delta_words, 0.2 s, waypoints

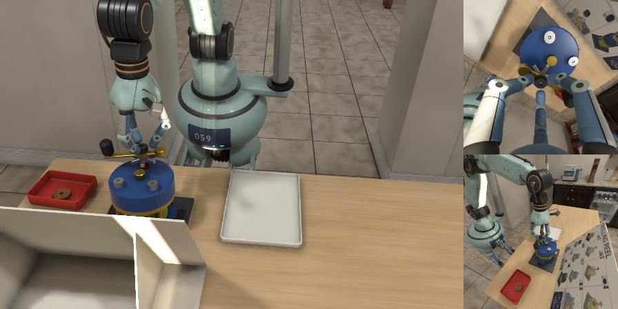R -179 469 722, -1 100 0, -100 -1 -8, 26, tips 0 -21 147, 18 10 147, -18 10 146. Base. Camera 661, 0 57 82, 100 0 0

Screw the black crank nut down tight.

R down 1 ccw 29 close 1i499500500m500500500
